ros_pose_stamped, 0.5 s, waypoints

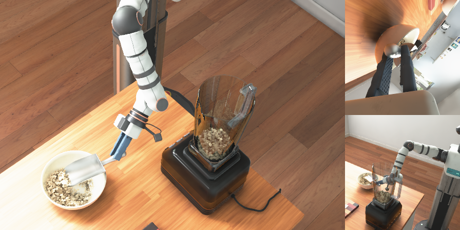R 371 -565 132, 19 -82 -54, 75 -24 62, 21. Camera 1046 -1168 1661, -36 45 -82, 71 70 8
pose: {position: {x: 0.3713, y: -0.5645, z: 0.1316}, orientation: {x: 0.777, y: 0.409, z: -0.123, w: 0.462}}
gripper: {position: 0.0207}

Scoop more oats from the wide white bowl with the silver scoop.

pose: {position: {x: 0.3644, y: -0.5449, z: 0.1773}, orientation: {x: 0.657, y: 0.433, z: -0.211, w: 0.580}}
gripper: {position: 0.0000}
